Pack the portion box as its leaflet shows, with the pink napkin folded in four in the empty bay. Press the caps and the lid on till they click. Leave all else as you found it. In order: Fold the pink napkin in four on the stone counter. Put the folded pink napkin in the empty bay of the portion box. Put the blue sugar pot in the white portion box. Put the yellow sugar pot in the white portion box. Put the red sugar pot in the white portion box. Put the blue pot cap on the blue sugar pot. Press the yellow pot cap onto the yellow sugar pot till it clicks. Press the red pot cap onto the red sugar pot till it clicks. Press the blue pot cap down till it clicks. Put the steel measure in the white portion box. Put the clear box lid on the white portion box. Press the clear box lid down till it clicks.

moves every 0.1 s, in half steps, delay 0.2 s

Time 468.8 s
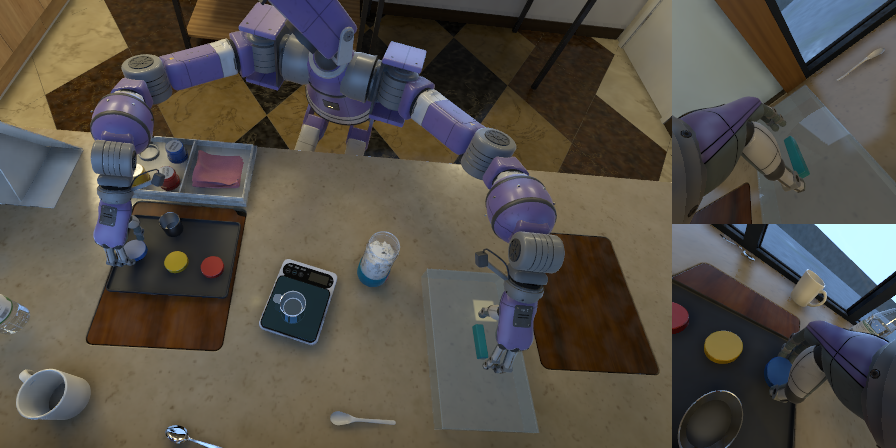C560 R401699347500600500479500402043t515517624i524576625m505576625r490540562e398662444 L595686295500600500504500600088t515505624i524402626m507402625r490460566e601655391

R508468594500492500500
R510490610500492500500r500501497
R512496614502492500500e466502604
R512496614502492498500
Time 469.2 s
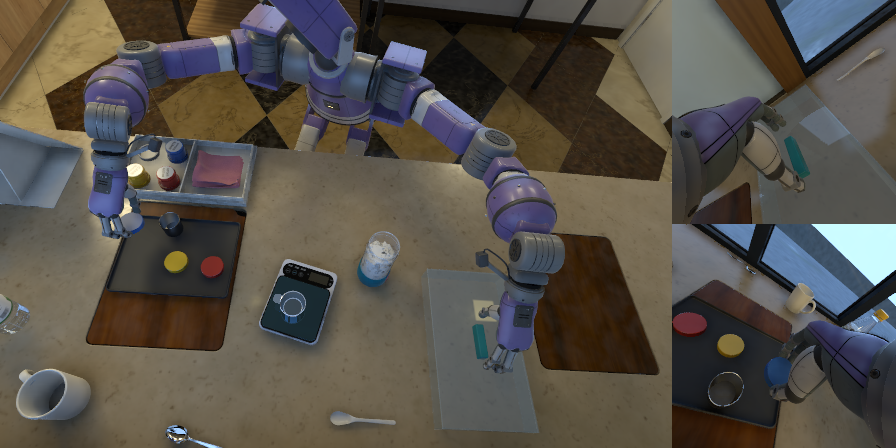C560 R402687359499600499482499402044t515517624i524576625m505576625r490541559e393660454 L595686295500600500504500600088t515505624i524402626m507402625r490460566e601655391

R512498612502492498500m501479493r500501499
R512498614502492498500
R512498614502492498500
R512498616502492498500
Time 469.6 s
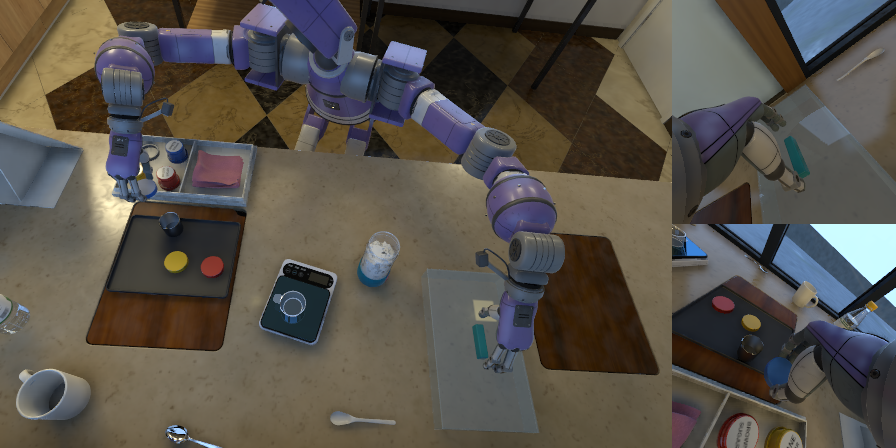C560 R405686382499600499487499401044t515517624i524576625m505576625r490542556e388661475 L595686295500600500504500600088t515505624i524402626m507402625r490460566e601655391

R512498614502492500500
R512498606502494500500
R510498594502494498500
R508498572502494498500
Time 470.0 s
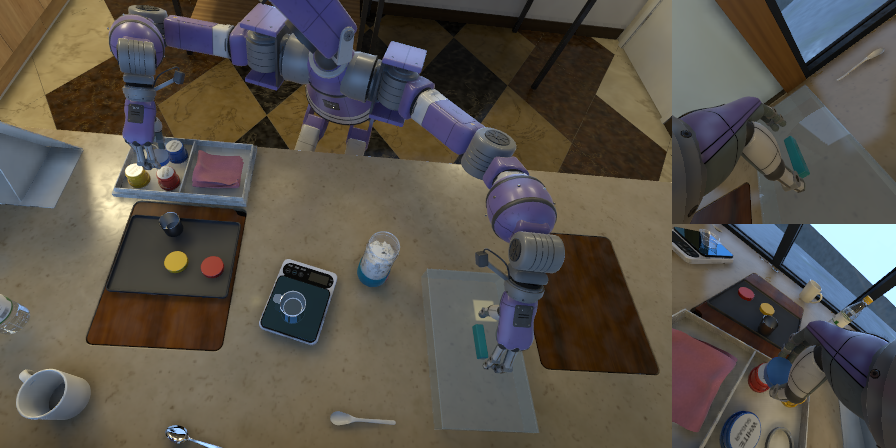C560 R407686408499600499493499400044t515517624i524575625m507576625r490542556e389663502 L595686295500600500504500600088t515505624i524402626m507402625r490460566e601655391

R506498550
R504500526
Re500508508
hold
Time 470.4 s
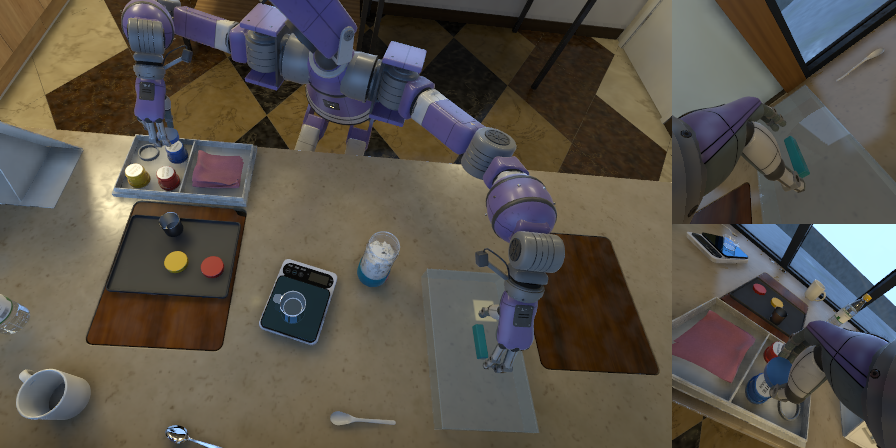C560 R409685420500600500496500400044t515517624i524575625m507576625r490542556e392664512 L595686295500600500504500600088t515505624i524402626m507402625r490460566e601655391

hold
hold
hold
hold
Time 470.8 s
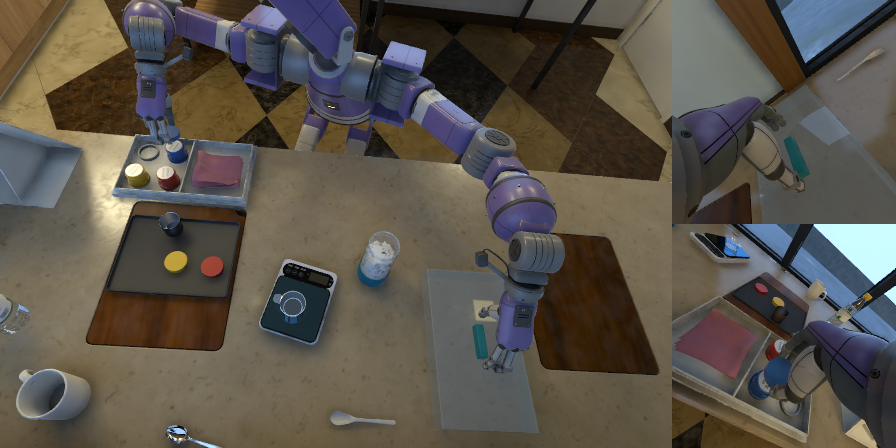C560 R409685421500600500496500400044t515517624i524575625m507576625r490542556e392665513 L595686295500600500504500600088t515505624i524402626m507402625r490460566e601655391

R498522500t505543484r500501500
R498542498
R500548500
R500540500
R500534500
